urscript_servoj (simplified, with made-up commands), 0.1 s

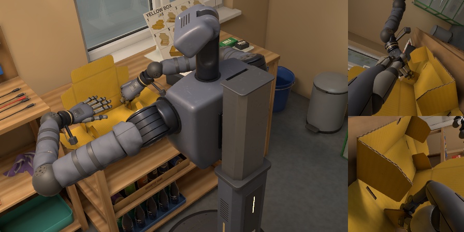R joints 67 30 -82 93 60 -39 -35, 598 0 43, 57 1 -82, -2 100 0, 0, tips 15 39 124, 23 50 126, 7 50 125, -10 43 56, -22 42 51. L joints 41 66 -49 100 129 -48 -98, 519 220 100, 44 -39 -81, 12 92 -38, 30, tips 57 -103 74, 27 -143 97, 5 -153 102, -18 -145 98, -40 -123 85. Torso joints 600. Base. Camera -693 670 1064, 64 -46 -62, -62 -78 -6
right: servoj([1.1695, 0.5228, -1.4342, 1.6299, 1.0446, -0.6776, -0.6176])
right: rq_move(255)
right: set_thumb([0.015, 0.039, 0.124])
right: set_index([0.023, 0.050, 0.126])
right: set_middle([0.007, 0.050, 0.125])
right: set_ring([-0.010, 0.043, 0.056])
right: set_little([-0.022, 0.042, 0.051])
left: servoj([0.7199, 1.1481, -0.8616, 1.7479, 2.2527, -0.8428, -1.7175])
left: rq_move(176)
left: set_thumb([0.057, -0.103, 0.074])
left: set_index([0.027, -0.143, 0.097])
left: set_middle([0.005, -0.153, 0.102])
left: set_ring([-0.018, -0.145, 0.098])
left: set_little([-0.040, -0.123, 0.085])
set_torso([0.600])
set_base([0.000, 0.000, 0.0000])

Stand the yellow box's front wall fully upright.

right: servoj([1.1671, 0.5186, -1.4409, 1.6085, 1.0617, -0.6765, -0.6323])
right: set_thumb([0.025, 0.076, 0.103])
right: set_index([0.018, 0.029, 0.115])
right: set_middle([0.004, 0.035, 0.116])
left: servoj([0.5912, 1.1487, -0.8007, 1.6940, 2.4115, -0.8760, -2.0594])
left: rq_move(177)
left: set_thumb([0.056, -0.104, 0.074])
left: set_little([-0.040, -0.123, 0.084])
set_torso([0.599])
set_base([0.000, 0.000, 0.0001])
